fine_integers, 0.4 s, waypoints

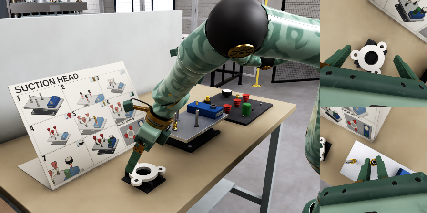R 567 109 155, 37 26 -89, 57 -82 0, 16. L 515 402 73, 41 11 -91, 26 -97 0, 110. Base. Camera 75 951 482, 52 -78 -35, -83 -56 0
56741,10890,15460,-27921,-8801,-6647,1583,51459,40157,7335,-29852,-3878,-6584,11000,0,0,0

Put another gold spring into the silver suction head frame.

56735,10871,12402,-27923,-8806,-6642,1245,51460,40156,7336,-29847,-3874,-6583,11000,-13,46,4
